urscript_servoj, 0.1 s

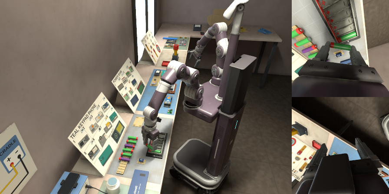R joints 29 -1 25 115 0 17 88, 400 -375 946, 36 -20 -91, -82 41 -40, 94. L joints 88 27 18 93 -5 37 2, 67 624 870, -5 9 -99, -100 8 6, 64. Torso joints 617. Base. Camera -509 1263 1795, 57 -60 -56, -74 -67 -2
servoj([0.5031, -0.0143, 0.4294, 2.0066, 0.0036, 0.3029, 1.5313]) # right
rq_move(0) # right
servoj([1.5289, 0.4682, 0.3090, 1.6305, -0.0865, 0.6456, 0.0269]) # left
rq_move(82) # left
set_torso([0.617])
set_base([0.000, 0.000, 0.0000])

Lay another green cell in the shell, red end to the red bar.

servoj([0.5033, -0.0141, 0.4293, 2.0064, 0.0047, 0.3032, 1.5301]) # right
servoj([1.5651, 0.4448, 0.3262, 1.6685, -0.0312, 0.6816, 0.3292]) # left
rq_move(109) # left
set_base([0.000, 0.000, -0.0001])
